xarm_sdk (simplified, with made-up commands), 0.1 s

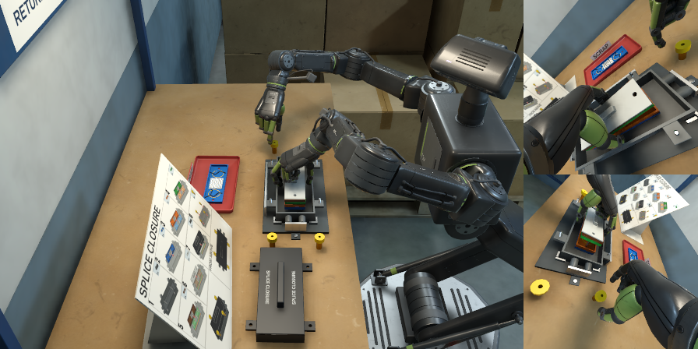R 520 -204 71, 1 0 -100, 33 94 0, 38, tips 15 11 124, 15 83 125, 7 44 74, -10 40 66, -21 39 60. L 461 -3 52, -1 0 -100, -100 -1 1, 66, tips 15 -7 125, 23 -88 125, 6 -87 125, -10 -40 66, -21 -39 59. Base. Camera 491 1135 996, 4 -78 -63, -100 -3 -2
right.set_servo_cartesian([520.5, -204.2, 71.4, 180.0, 0.3, 160.5])
right.set_gripper_position(332)
right.move_thumb(14.7, 10.6, 124.2)
right.move_index(14.8, 82.5, 125.3)
right.move_middle(6.5, 43.7, 74.4)
right.move_ring(-9.8, 40.0, 65.8)
right.move_little(-21.5, 38.6, 59.7)
left.set_servo_cartesian([460.9, -3.3, 51.8, 179.2, 0.0, -89.7])
left.set_gripper_position(581)
left.move_thumb(15.0, -6.6, 124.6)
left.move_index(23.4, -87.8, 125.2)
left.move_middle(6.1, -86.6, 125.1)
left.move_ring(-9.8, -40.4, 66.2)
left.move_little(-21.1, -39.2, 59.4)
base.move(0.0, 0.0, 0.0)

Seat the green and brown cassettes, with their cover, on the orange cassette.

right.set_servo_cartesian([520.9, -204.1, 71.2, 180.1, 0.3, 160.5])
right.set_gripper_position(335)
right.move_thumb(14.8, 10.0, 124.2)
right.move_index(14.8, 82.4, 125.3)
right.move_middle(6.5, 43.7, 73.7)
right.move_ring(-9.8, 39.9, 65.7)
right.move_little(-21.2, 38.6, 59.8)
left.set_servo_cartesian([463.1, -2.9, 55.7, 179.1, 0.0, -89.7])
left.set_gripper_position(665)
left.move_thumb(15.8, -3.6, 123.5)
left.move_index(23.6, -91.1, 124.8)
left.move_middle(6.2, -96.1, 125.0)
left.move_ring(-9.8, -40.4, 66.6)
left.move_little(-21.7, -39.2, 59.4)
base.move(0.1, 0.0, 0.0)
